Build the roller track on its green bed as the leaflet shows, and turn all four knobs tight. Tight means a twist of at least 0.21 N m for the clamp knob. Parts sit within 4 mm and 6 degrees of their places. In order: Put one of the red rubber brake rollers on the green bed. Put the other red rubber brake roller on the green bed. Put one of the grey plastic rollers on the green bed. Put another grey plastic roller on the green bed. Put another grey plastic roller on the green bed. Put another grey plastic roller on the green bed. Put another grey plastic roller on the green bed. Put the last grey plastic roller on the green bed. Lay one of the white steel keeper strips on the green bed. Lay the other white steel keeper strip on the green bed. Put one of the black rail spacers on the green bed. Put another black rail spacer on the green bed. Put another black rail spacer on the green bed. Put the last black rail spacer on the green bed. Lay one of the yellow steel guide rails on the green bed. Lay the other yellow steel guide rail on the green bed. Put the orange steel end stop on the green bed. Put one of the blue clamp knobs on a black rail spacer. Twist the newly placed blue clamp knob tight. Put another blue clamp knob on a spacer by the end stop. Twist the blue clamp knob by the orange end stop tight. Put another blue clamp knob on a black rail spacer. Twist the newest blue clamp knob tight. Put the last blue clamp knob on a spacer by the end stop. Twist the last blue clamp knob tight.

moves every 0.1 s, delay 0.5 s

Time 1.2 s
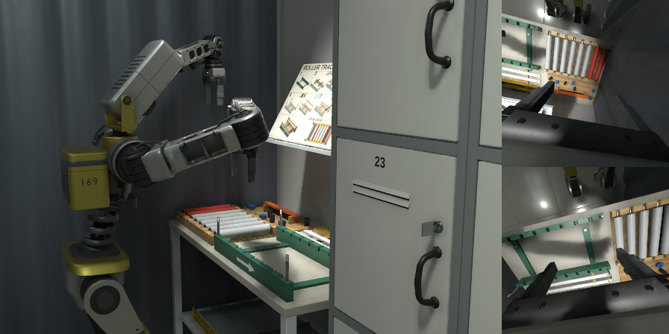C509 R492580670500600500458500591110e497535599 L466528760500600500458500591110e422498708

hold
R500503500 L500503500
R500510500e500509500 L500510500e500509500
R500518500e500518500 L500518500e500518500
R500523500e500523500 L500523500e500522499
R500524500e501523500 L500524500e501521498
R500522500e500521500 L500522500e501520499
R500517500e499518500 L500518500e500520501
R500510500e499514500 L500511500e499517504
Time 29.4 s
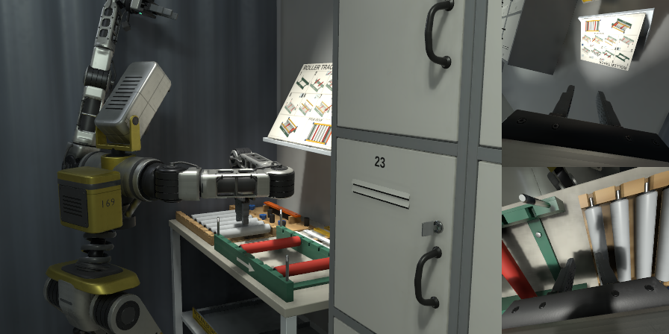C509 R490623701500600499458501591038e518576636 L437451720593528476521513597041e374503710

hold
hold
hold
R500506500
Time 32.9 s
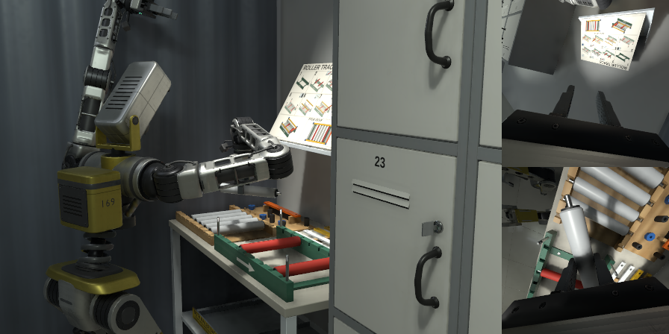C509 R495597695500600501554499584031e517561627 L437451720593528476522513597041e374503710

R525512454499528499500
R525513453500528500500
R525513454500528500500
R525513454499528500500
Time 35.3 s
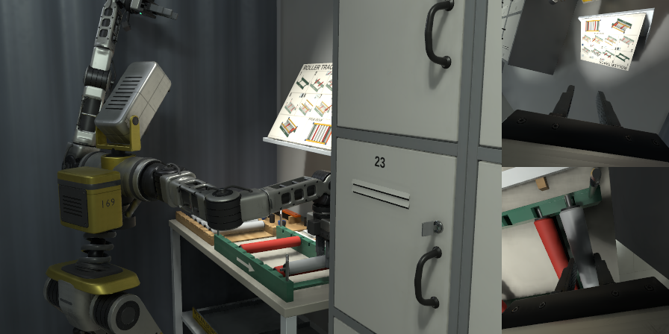C509 R546625597501600500542500409031e482579564 L437451720593528476521513597041e374503711

R500512501
R500513500
R499511500
R499508500
R500504500
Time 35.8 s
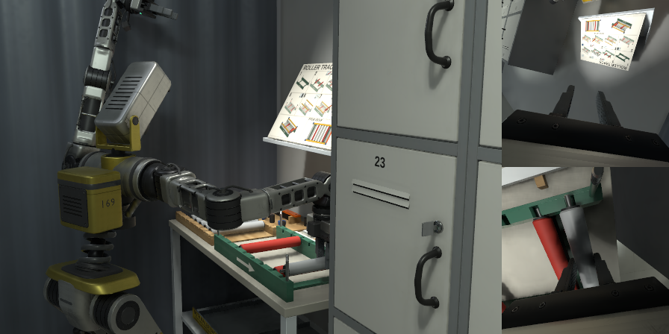C509 R546627598500600500543501410031e483579564 L437451720593528476521513597041e374503711

hold
hold
R500501500500500500511
hold
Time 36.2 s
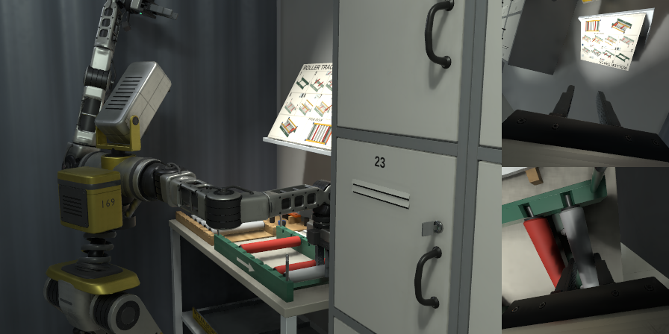C509 R546632598500600500543501410031e482578564 L437451720593528476521513597041e374503711

hold
hold
R500493500
R500483500e500503500
R499472502500500500496e502502501
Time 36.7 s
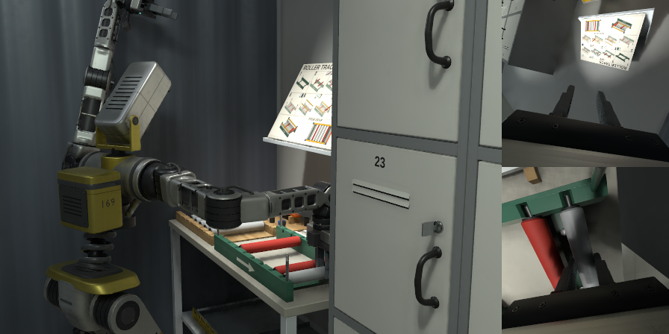C509 R546632598500600500543501409033e482578564 L437451720593528476521513597041e374503711

R497464507e504500503 Le501499498
R491463516500496500500e506494503
R484467528500490500500e506487503
R479475539499481500500e508487505
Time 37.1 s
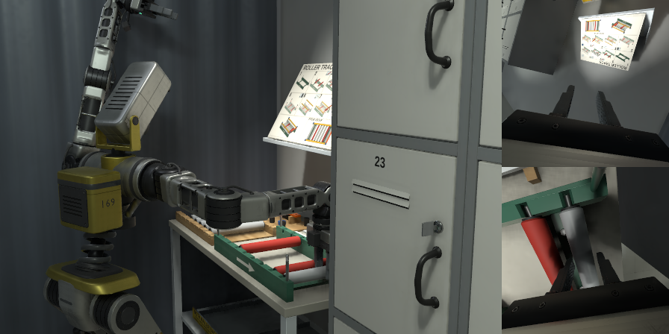C509 R546631598500600500542501409042e482578564 L437451720593528476521513597041e374503711

R476485545500472500500 Le500500501
R475493546500465501500
R475498547500459500500
R474502547500456500500
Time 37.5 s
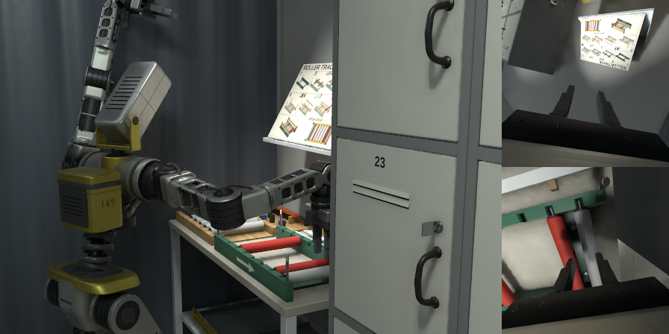C509 R543615603500600501546501411038e484576565 L437451720593528476521513597041e374503710

R474504547501456501500
R475505547501457501500
R475506547500459500500
R475507547500462500500
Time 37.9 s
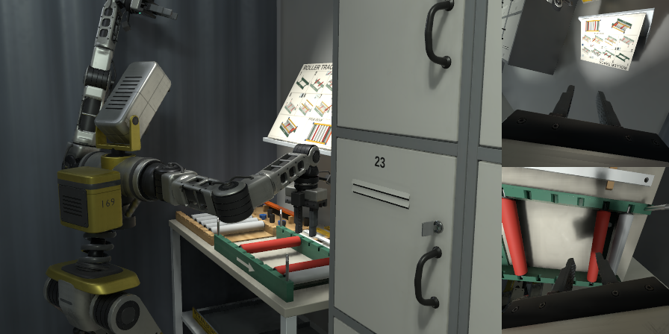C509 R533609622500600500581500441038e490574569 L437451720593528476521513597041e374503710

R475508547501464501500
R475508547501466501500
R474508547500467500500e522499542
R474508547500467500500e520496545
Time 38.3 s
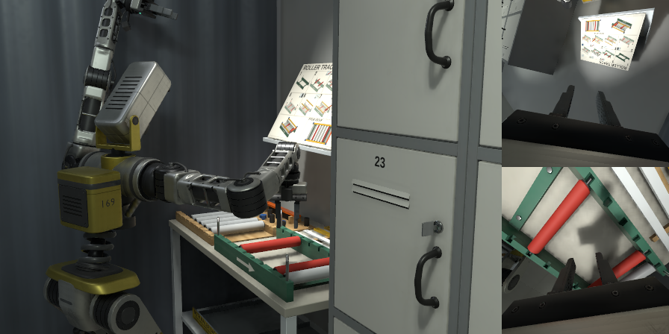C509 R523611641500600500600500496038e497574576 L437451720593528476521513597041e374503710

R475508546501466500500
R475509546501465500500
R475509546500465500500
R475508547500464500500
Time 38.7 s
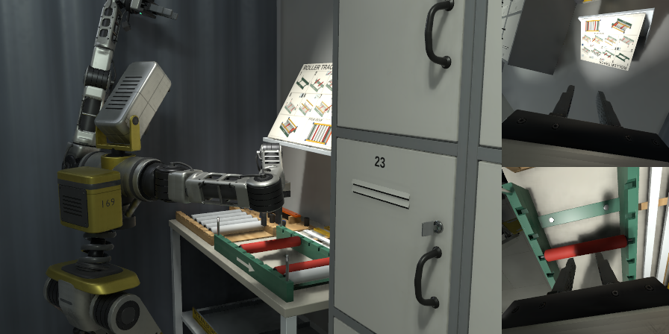C509 R512614661500600500586500550038e509574591 L437451720593528476521513597041e374503710

R475508547501463500500
R475509546501463500500
R475508544501463500500e493501550
R479507538500468500500e491499542
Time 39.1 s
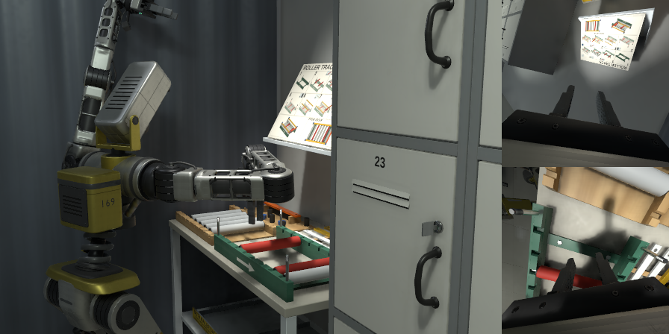C509 R500618685500600500543500590038e518574619 L437451720593528476521513597041e374503710

R484505529500475500500
R490504518501484500500
R496504507
R500504501
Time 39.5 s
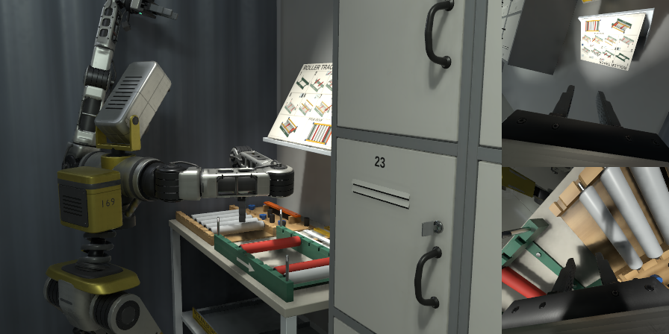C509 R490622703500600500496500600038e518575637 L437451720593528476521513597041e374503710

R501503500
R500502500
hold
hold
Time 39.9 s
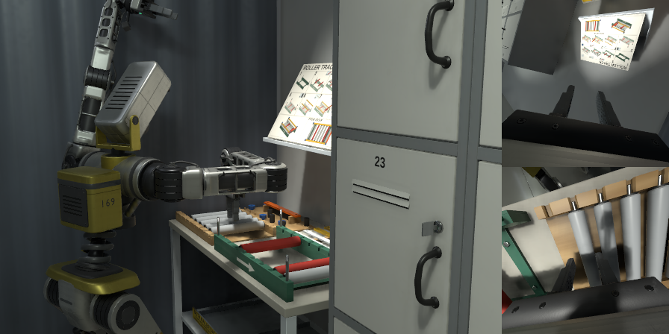C509 R483624716500600500457500590038e514576652 L437451720593528476521513597041e374503709

hold
R501506499
R500512499
R500516499
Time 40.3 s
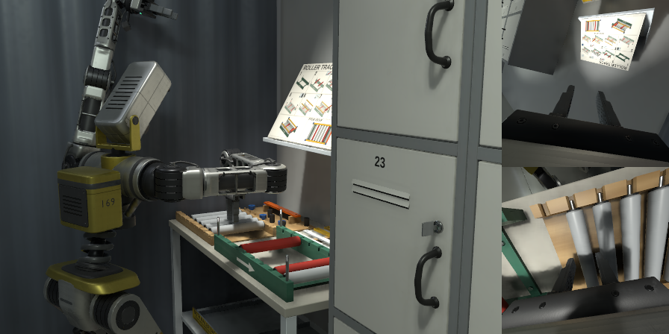C509 R483626716500600500457500590038e514576652 L437451720593528476521513597041e374503709

R500517500
R500515500
R500511500
R500506500
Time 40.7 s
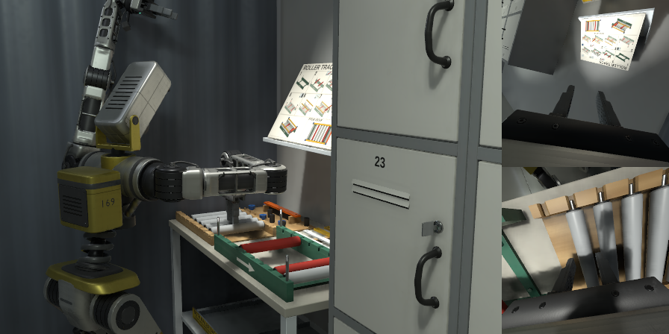C509 R483628716500600500458500591038e514577651 L437451720593528476521513597041e374503709

hold
hold
hold
R500500500500500500462
